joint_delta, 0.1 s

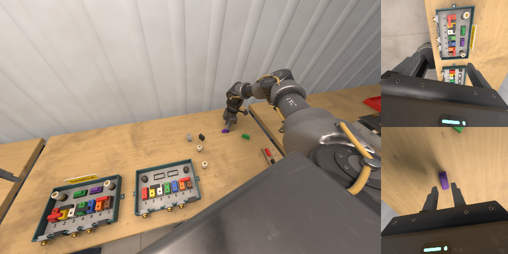R joints 81 47 -126 56 -50 16 -140, 538 -554 67, 0 0 -100, -93 38 0, 32. L joints 132 52 -128 124 -74 19 -147, 430 370 373, 0 0 -100, 84 -54 0, 110. Torso joints 913. Base. Head -28 49. Camera 119 -38 756, 58 -31 -75, -48 -88 0

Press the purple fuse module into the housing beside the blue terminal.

R465476499451523518495500 L500499500499500500500500 B500500500
